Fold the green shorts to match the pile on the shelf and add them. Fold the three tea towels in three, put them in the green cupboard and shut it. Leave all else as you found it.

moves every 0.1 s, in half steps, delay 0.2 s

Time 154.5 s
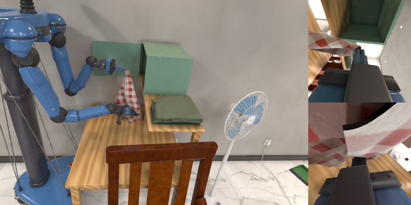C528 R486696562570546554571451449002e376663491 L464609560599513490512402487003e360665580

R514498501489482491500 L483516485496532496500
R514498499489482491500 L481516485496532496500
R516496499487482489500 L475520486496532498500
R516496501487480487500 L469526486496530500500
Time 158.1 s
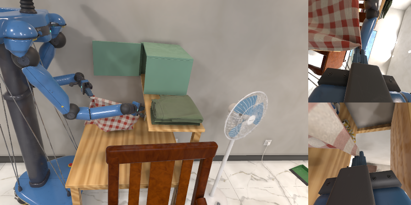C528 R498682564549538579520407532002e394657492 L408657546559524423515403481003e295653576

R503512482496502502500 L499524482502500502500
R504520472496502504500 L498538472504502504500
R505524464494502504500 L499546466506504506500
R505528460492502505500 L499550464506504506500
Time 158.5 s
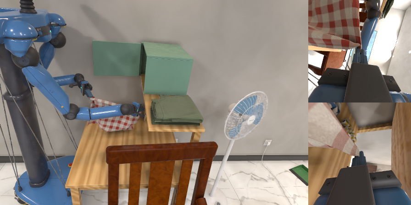C528 R499683562549539578521408533002e394657491 L408660544559525424516403480003e294652579

R505528460494504504500 L499552464506504504500
R505526460494504504500 L499552464506504504500
R505526460492502505500 L499550464506504506500
R505528460492502503500 L499550464506504506500
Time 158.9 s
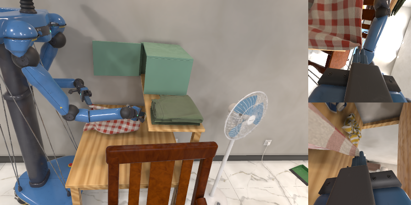C528 R500689553549544575525410536002e394657489 L408671536556531423518405475003e295653591

R505528460494504502500 L501550462506504506500
R505530458494504504500 L501548462506504506500
R505530456492504507500 L501548462507502508500
R505530456492506507500 L501548460507502508500
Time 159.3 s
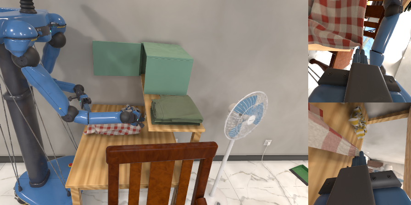C528 R501696543550550571529413541002e394657485 L408684527552537423521407469003e304657602

R507532455492506505500 L501546460505502508500
R505534456492506505500 L501546460505500508500
R505532454494506504500 L501548460505500508500
R505534454494504504500 L501548460505502508500
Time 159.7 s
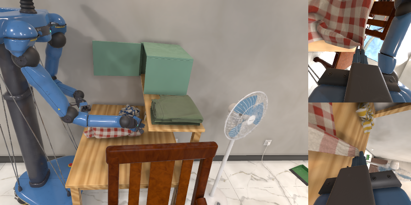C528 R502703534550555567533417544002e394657484 L408694519549543424525410466003e312659604

R507532453492504505500 L501546460507502508500
R505532456492506507500 L501546458507502508500
R505532456492506507500 L501546458505502508500
R505532456492506505500 L501544458505502508500
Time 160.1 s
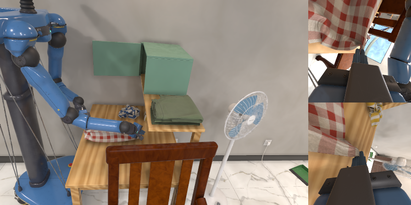C528 R503710524550560562538420547002e396657481 L409704510546548425530413462003e321662604

R505532454492508505500 L501542458505502510500
R504532452494508506500 L503542456505502508500
R506532451494508506500 L503540454505504508500
R506532449492510507500 L502536452505504508500
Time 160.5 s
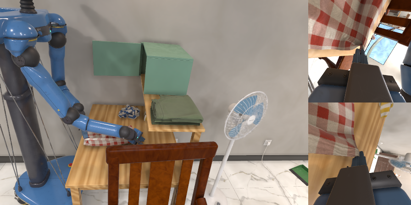C528 R504717513550566556544425549002e398656479 L409715500542554427535416458003e330665599

R506530447492510507500 L502534450505502508500
R506524445492510507500 L504530448505502508500
R506520447494508504500 L504524446503504508500
R507514455496506504500 L503516456502504506500
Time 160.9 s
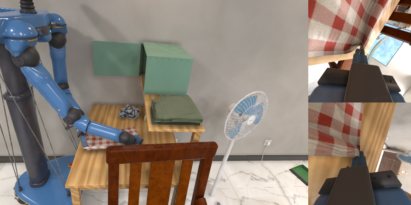C528 R505725500550571549552430549002e402653475 L410724488537559428539420455003e341667588

R504508468496506504500 L502510470502502504500
R503504484 L501506484
hold
R500498500
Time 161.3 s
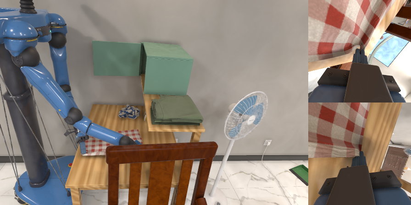C528 R506728492550574545556433549002e404652473 L411727479534561429541422453003e346667582

hold
R500500500500500500506 L498498500500500500506
L498498500
R502496500500500500517 L498498502500500500516
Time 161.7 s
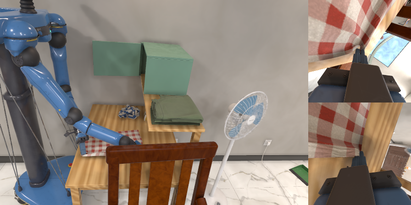C528 R506728491550574544556433549002e404652473 L411728479534561429541422453003e346667582

R502494500 L496496504
R502494498500500500520 L496492506500500500513
R502494494 L495490508
R501494490 L493488509
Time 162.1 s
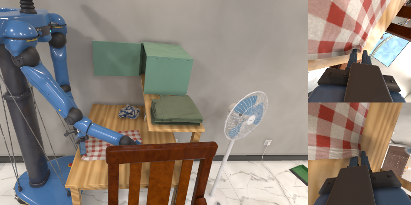C528 R507727491550574544556433549025e404652473 L411727479534561429541422453024e345667583

R501492486 L489484515
R503486482500500500504 L486478523500500500504
R500482480 L486474527
R497480482 L486472529502502500503
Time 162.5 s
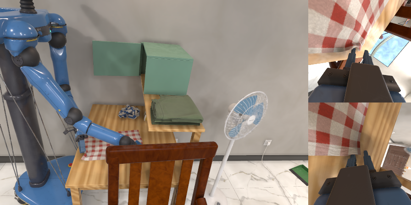C528 R507726489550574544556433549026e404651472 L409724481534561429542422453025e343667585

R491476487498504500500 L486474531508508497500
R487474493498510500505 L488476531514516493500
R484472499500512502500 L490476531517520491500
R480466502500512502503 L488476533519522489505
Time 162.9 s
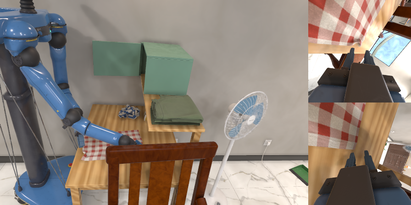C528 R506722485551575543557434549030e401653471 L406719488532563430540423449032e339667591

R476466502498512502500 L489476535521522488500
R476468504498512502503 L491478535521522488503
R472468504498514502500 L493478535521522490500
R466472505498514504500 L491480535521524490500
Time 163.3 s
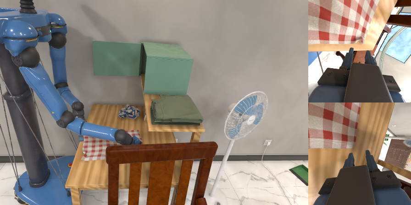C528 R502715485553576537562435543038e392658473 L403713496526571435524429433037e335666594

R454478505498514506500 L491484535521524490500
R444484506498516506503 L491486537519524491504
R438486507496516506500 L491488537519524491500
R438486507497516508500 L491488537521524490500
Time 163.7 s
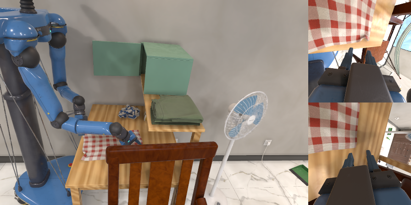C528 R494708486555578530569438537041e382662475 L402709504521579442505440420040e334666595

R438488509497516508500 L493488537521524490500
R438490509497516508504 L493488537519524491503
R436490507499516508500 L493488537519524491500
R436488507499516508500 L493488537519524491500
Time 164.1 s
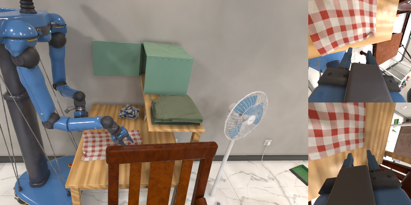C528 R478705488553582520577443528047e366666478 L399706513517586453482455412047e332666596

R436488507497516508500 L493488537519524489500
R436490507497514508500 L493490537519524491500
R438494509499510508500 L492492533519526493500
R440496507499504508503 L494494529519526493503
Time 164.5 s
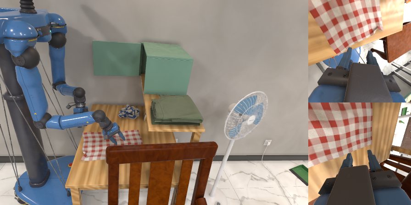C528 R464703489550586512583448519048e355667478 L398703521516591462463471412047e331665597

R440498507499500508500 L496498524519526493500
R442498506499500508500 L496498522517526493500
R440500507497500510500 L496498524516528495500
R440500507497500510500 L496498524518528495500
